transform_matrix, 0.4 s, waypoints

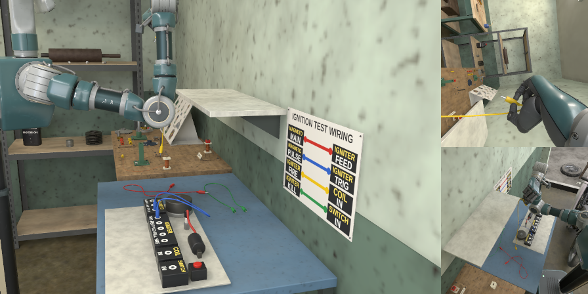R 466 -135 607, 65 45 -61, -26 89 38, 1, tips 19 35 106, 18 57 108, 6 45 63, -10 43 56, -22 42 51. Base. Camera -232 -1448 584, 57 78 -25, 81 -59 2
matrix: -0.713 -0.259 0.651 0.466 0.091 0.887 0.453 -0.135 -0.695 0.382 -0.609 0.607; gripper: 0.001; thumb: 0.019 0.035 0.106; index: 0.018 0.057 0.108; middle: 0.006 0.045 0.063; ring: -0.010 0.043 0.056; little: -0.022 0.042 0.051
base: 0.000 0.000 0.000

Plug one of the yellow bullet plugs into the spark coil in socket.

matrix: -0.713 -0.259 0.652 0.466 0.092 0.887 0.453 -0.135 -0.696 0.383 -0.608 0.607; gripper: 0.000; thumb: 0.019 0.043 0.102; index: 0.020 0.050 0.105; little: -0.021 0.041 0.051
